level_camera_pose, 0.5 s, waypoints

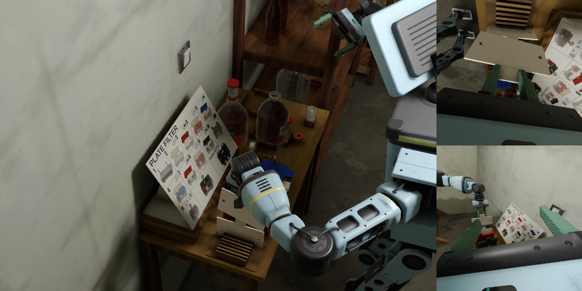R 349 966 1454, -81 7 -59, -56 -43 71, 110. L 85 1278 1059, 5 96 29, -87 -10 48, 35. Base. Camera 1544, 0 71 71, 100 0 0
R587742614419507441444457571110 L521819515505596529413490548035 B500500500

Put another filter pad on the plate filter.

R587741614 L534820531469594515444470577030
